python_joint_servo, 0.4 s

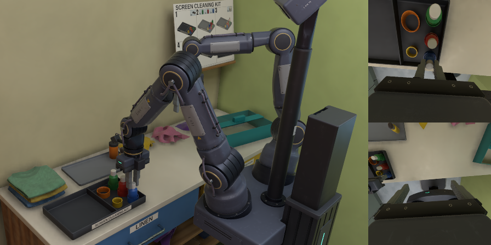R joints -52 27 -10 85 -10 82 45, 376 27 292, 0 0 -100, 0 -100 0, 110. L joints 7 15 -10 122 -27 40 4, 349 314 76, 0 1 -100, 1 -100 -1, 21. Torso joints 502. Base. Camera -549 1070 854, 61 -68 -41, -72 -69 7
right.servo_j([-0.901, 0.475, -0.175, 1.476, -0.179, 1.439, 0.781])
right.gripper.move(0.110)
left.servo_j([0.126, 0.257, -0.170, 2.133, -0.469, 0.704, 0.073])
left.gripper.move(0.021)
torso.move(0.502)
base.move(0.000, 0.000, 0.000)

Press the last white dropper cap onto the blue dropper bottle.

right.servo_j([-0.901, 0.475, -0.174, 1.472, -0.179, 1.442, 0.781])
left.servo_j([0.130, 0.272, -0.175, 2.142, -0.476, 0.679, 0.077])
left.gripper.move(0.000)
torso.move(0.501)
